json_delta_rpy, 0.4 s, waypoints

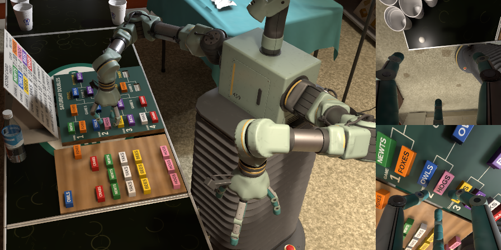R 373 -427 765, 2 1 -100, -90 43 -2, 45, tips 0 -30 147, 27 15 146, -26 15 146. L 496 364 1044, 0 0 -100, 0 -100 0, 142, tips 0 82 147, 71 -41 147, -71 -41 147. Base. Camera 1122 836 1928, -52 -57 -63, -76 65 5

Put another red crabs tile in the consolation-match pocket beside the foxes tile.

{"right": {"position": {"x": 128.7, "y": 119.7, "z": -0.4}, "rotation": {"roll": -0.3, "pitch": 0.6, "yaw": 0.0}, "grip": 0.32, "thumb": {"thumb_x": 0.0, "thumb_y": 0.2, "thumb_z": 0.0}, "index": {"index_x": 0.1, "index_y": 0.0, "index_z": -0.1}, "middle": {"middle_x": 0.3, "middle_y": 0.1, "middle_z": 0.1}}, "left": {"position": {"x": 0.3, "y": 0.8, "z": -0.4}, "rotation": {"roll": 0.0, "pitch": -0.1, "yaw": 0.0}}, "base": {"forward": 0.1, "left": 0.1, "turn_left": 0.0}}
